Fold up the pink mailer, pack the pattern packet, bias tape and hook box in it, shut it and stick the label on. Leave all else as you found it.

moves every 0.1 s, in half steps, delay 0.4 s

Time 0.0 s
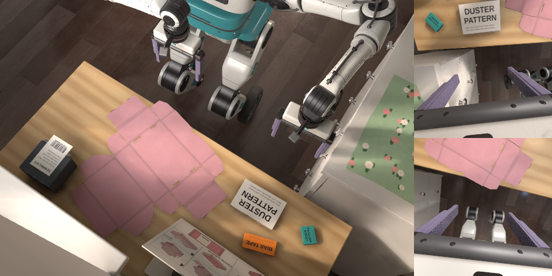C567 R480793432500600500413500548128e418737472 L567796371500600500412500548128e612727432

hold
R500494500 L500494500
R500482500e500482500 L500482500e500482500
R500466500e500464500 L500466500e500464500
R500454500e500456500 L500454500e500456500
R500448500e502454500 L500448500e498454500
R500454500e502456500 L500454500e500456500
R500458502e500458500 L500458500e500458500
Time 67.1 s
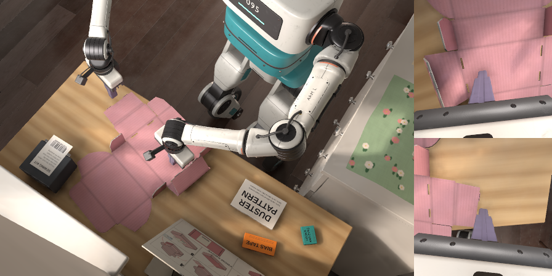C567 R423829428500600500433500574000e431749502 L476836371494600506433492574000e550747353

R502510493
R506506490
R504502491
hold
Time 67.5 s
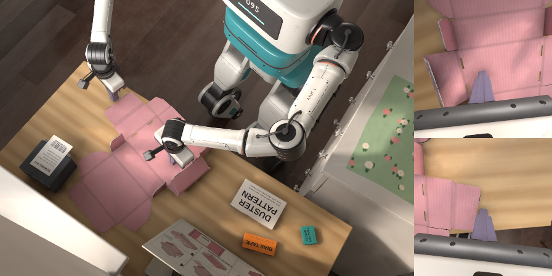C567 R423835428500600500433500574000e432751500 L476836371494600506433492574000e550747353

R502492493
R504480493
R507472488
R512470482
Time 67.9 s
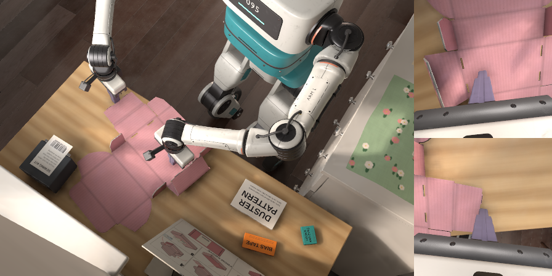C567 R424836427500600500433500574000e432752499 L476836371494600506433492574000e550747353

R517470477
R520476474
R517488477
R509502487
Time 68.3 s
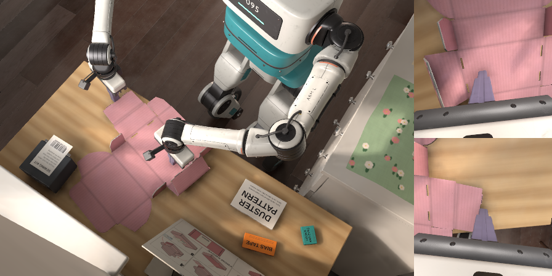C567 R424832427499600501433499574000e432750499 L476836371494600506433492574000e550747353

R491520506
R475534523
R478544520
R491546506
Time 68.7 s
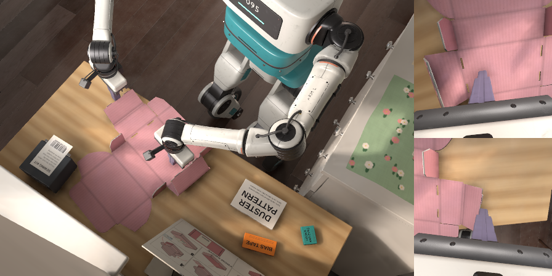C567 R427826424499600501433498574000e432748497 L476836371494600506433492574000e550747353

R504532493
R509510485498500499500
R509490487489500488500
R511476485478500479500
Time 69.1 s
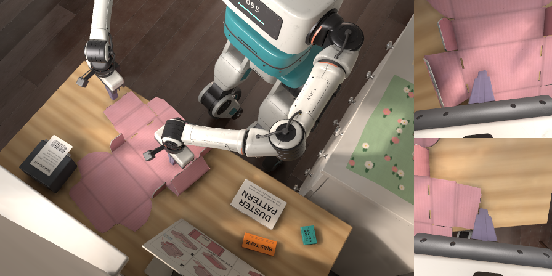C567 R423832428500600500433500574000e432750501 L476836371494600506433492574000e550747353

R515474480473500476500
R522478472473500474500
R527488466473500476500
R529500462477500481500
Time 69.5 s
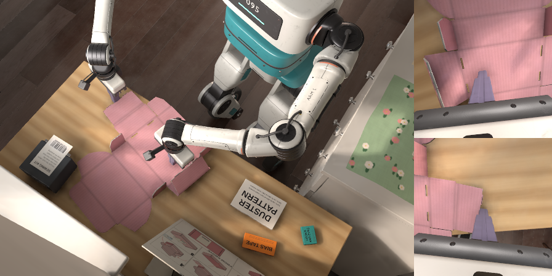C567 R425835427503600497433505574000e432752501 L476836371494600506433492574000e550747353

R533512461486498487500
R522508472497500495500
R515486480505500505500
R514468482511500510500
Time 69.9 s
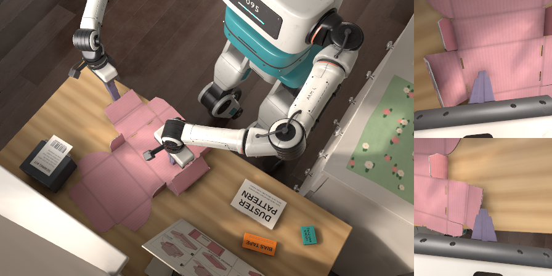C567 R427829424520595478437530571000e432753510 L476835371494600505433492574000e550747353

R522478472511500510500
R529502462510500508500
R533524461507500504500
R525538469e505508464
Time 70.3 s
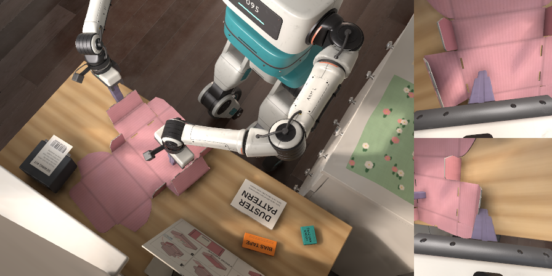C567 R433829417524594474437535569000e432755507 L476836371494600506433492574000e550747353

R502536493503500503500
R482528517508500506500
R473522525513500509500
R474520527515500511500
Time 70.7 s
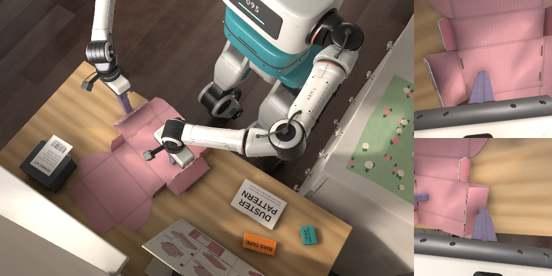C567 R438827411517597481435526572000e432753498 L476836371494600506433492574000e550747353

R477520522516500513500
R483518515516500514500
R489512507516500513500
R496512501513500509500
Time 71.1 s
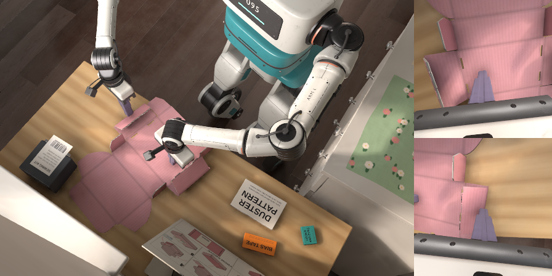C567 R437832413512598486434519573000e433753496 L476835371494600506433492574000e550747353

R502508493506500507500
R504504491
R502504493
R501502496500500498500
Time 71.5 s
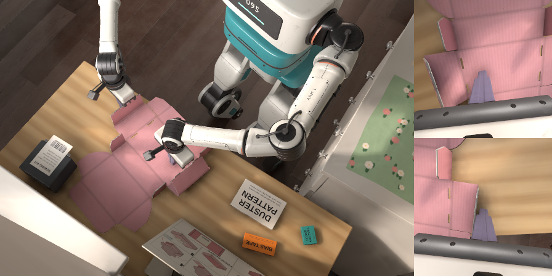C567 R434835417503600497433504574000e433752492 L476836371494600506433492574000e550747353

R500498494491500490500
R502492493485500483500
R502494493483500484500
R502496493484500487500
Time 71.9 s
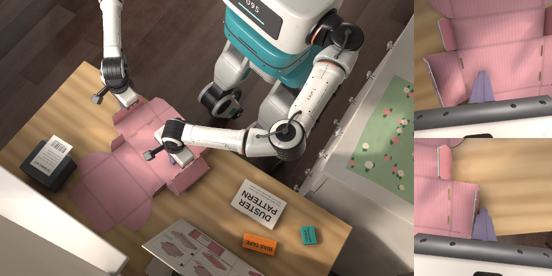C567 R434836416499600500433500574000e434752489 L476836371494600506433492574000e550747353

R504498491484500487500
R506498490484500486500
R511496485481500482500
R515492480478498479500
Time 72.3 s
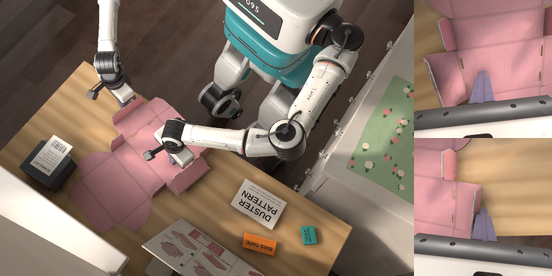C567 R435834415509599491434513574000e433753495 L476836371494600506433492574000e550747353

R520488474481498482500
R525488469489500488500
R530492463497500497500
R533498461502498500500
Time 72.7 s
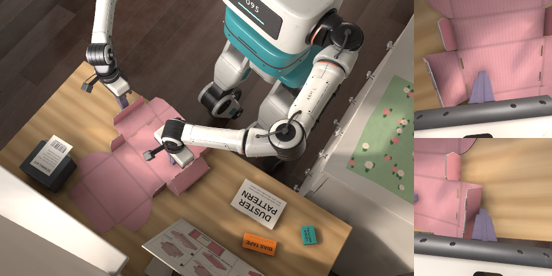C567 R436833414520595477437531571000e432756504 L476836371494600505433492574000e550747353

R538506455 L501534504
R533514461502500500500
R515506480508502506500 L501532504
R506502490514500513500
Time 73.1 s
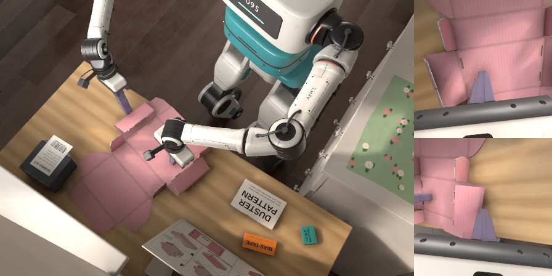C567 R438830412525593472438538569000e432756504 L476835371494600505433493574000e550747353

R502500493517500516500
R500500494519500516500
hold
R496500499
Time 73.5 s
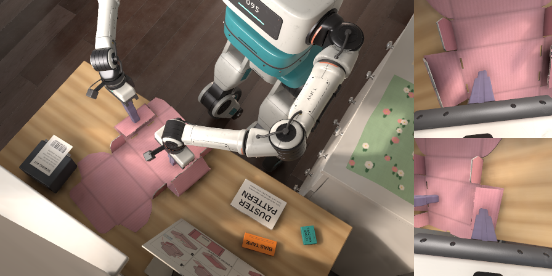C567 R444830405523594475437534570000e433756496 L476835371494600505433492574000e550747353

R482492517492500492500
R467480533481500482500 L499528504
R458484544481500482500 L499508504
R459490550486500487500 L504486507
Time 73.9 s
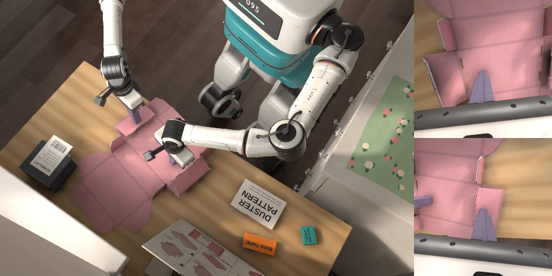C567 R445829404513598485434519573000e434753488 L476836371494600506433492574000e550747353

R492496560502500501500 L523480525
R528500569519500516500e496474534 L543486539
R549508562524500523500e496472509 L544500536
R550514551526500522500 L534512527
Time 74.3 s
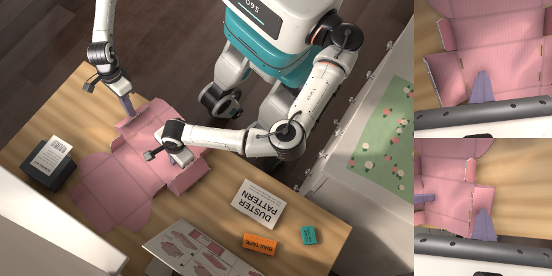C567 R439826410522594476437533570000e432753501 L476835371495600506433492574000e550747353

R548520535526500522500 L517530516
R542522520524500521500 L504542507
R525514510516500513500 L500532500
R507508502
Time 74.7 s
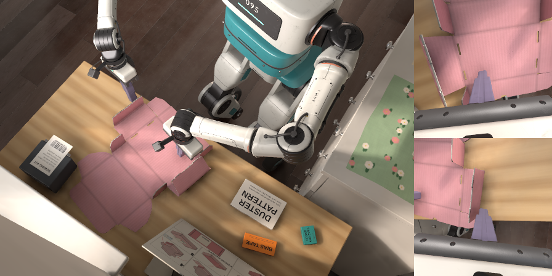C567 R443826424514598484434522572000e431750509 L483833377494600506433492574000e555745350

hold
hold
R499502496
hold
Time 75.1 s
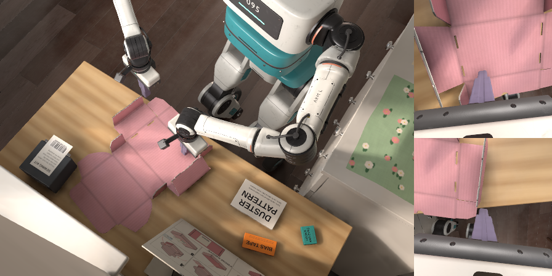C567 R451829430499600500433500574000e432749501 L485835379494600506433491574000e556746350

hold
hold
hold
R500502500
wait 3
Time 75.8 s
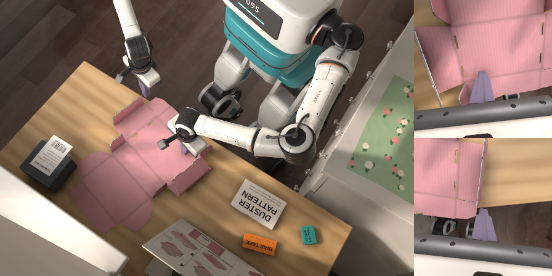C567 R451830430500600500433500574000e432749501 L485836379494600506433492574000e556746350

L500508500
R493502498500500498500 L497486497
R470498495497500495500 L478480479
R448494491492500494500 L457484461
R437502473492500494500 L457500461
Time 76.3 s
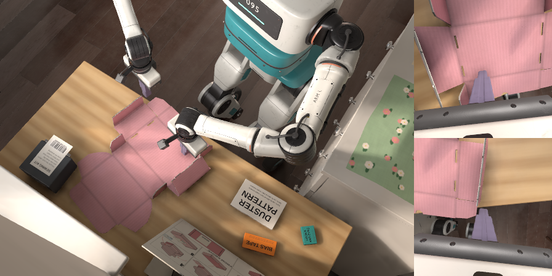C567 R452830430500600500433500574000e431749501 L485835379494600506433492574000e556746350

R437508456 L467512469
R444510452 L483530482
R453510460498500500500 L495542495
R475520473500500502500 L500532500
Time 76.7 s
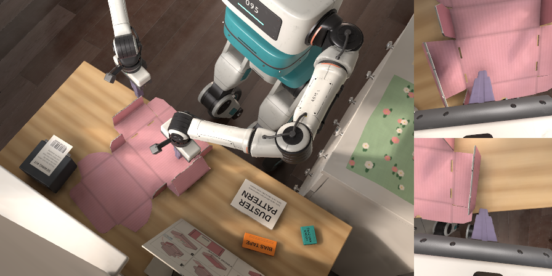C567 R443829428503600496433505574000e431749504 L479833374494600506433491574000e554745351

R494532485503500503500 L500532500
R503530489505500505500
R508518490508500506500
R507510488506500507500
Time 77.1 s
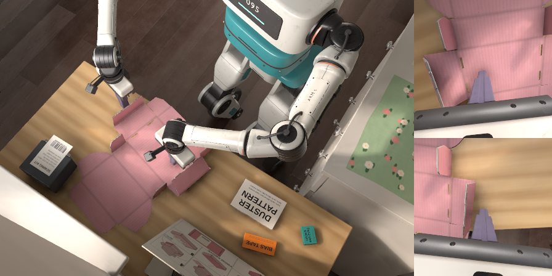C567 R433831419505600495433507574000e432750496 L476835371494600506433491574000e551748353

R507504488500500502500
R506500490489500488500
R506498490478500479500
R504496491473500476500
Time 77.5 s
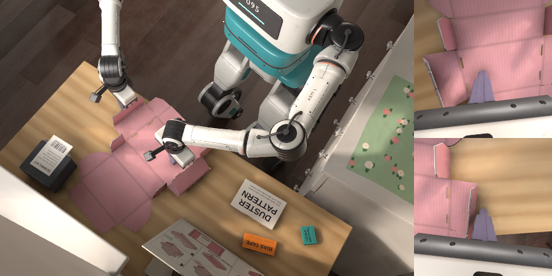C567 R434836417501600500433501574000e434752491 L476836371494600506433492574000e551748353

R507492488473500476500
R510488483475500475500
R513486478476500479500
R518486475484500486500
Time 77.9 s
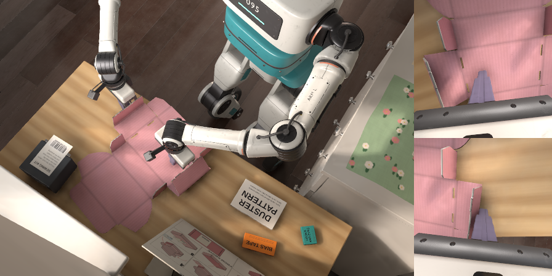C567 R436835415510599489433515573000e433754494 L476836371494600506433492574000e551748353

R523486469 L499532502
R528492464
R535498458500498502500 L499534502
R540506455 L500534506
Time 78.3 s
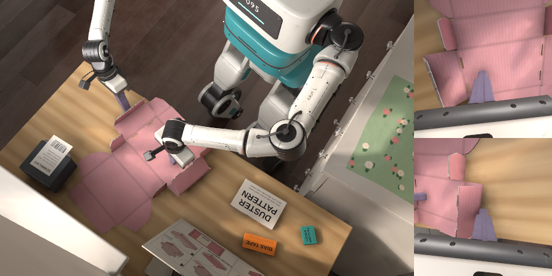C567 R437832414525593472438537569000e433757504 L476836371495600506433492574000e550748353

R541514457502500500500 L497534511
R517510477510502506500
R507502488514500513500
R504502491519500516500
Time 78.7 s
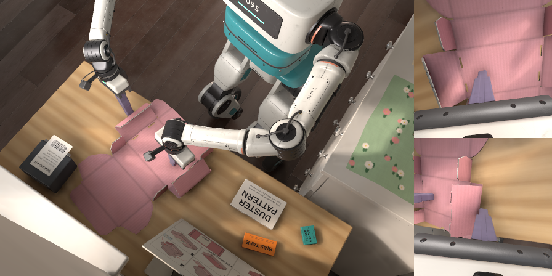C567 R441828409525593472437537568000e433756502 L476835370495600505433493574000e550748353

R502502493518500514500e505476455
R501502496511500510500
R496500499503500503500
R483490515492500492500
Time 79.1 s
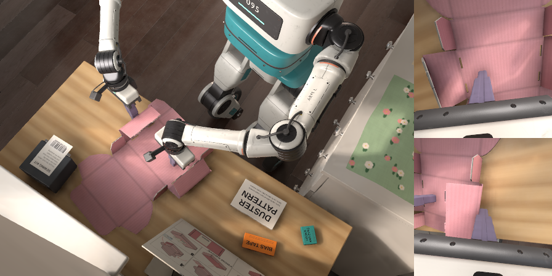C567 R445830404518596479435528571000e433755494 L476836370495600505433493573000e551748353

R467478533481500482500 L498528509
R458480544481500482500 L498508509
R461490549488500486500 L501486512
R492498560502500501500 L521482528
